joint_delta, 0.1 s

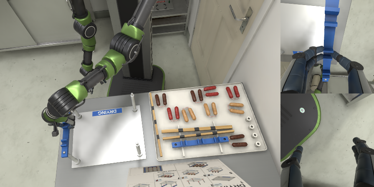R joints 38 -4 28 -1 -54 -2, 146 -273 412, 14 -10 -99, 81 -57 17, 126, tips 0 -75 146, 12 74 147, -12 74 147. L joints -26 51 54 33 -80 132, 678 -146 975, -5 -3 -100, 24 -97 2, 16, tips 0 18 145, 12 -16 146, -12 -15 146. Torso joints 607. Base. Camera 959 277 1820, -49 -13 -87, -15 99 -6

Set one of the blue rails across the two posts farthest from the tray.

Rt500500500i500500500m500500500 L500500500500500500507t500504500i500496500m500496500 B500500500
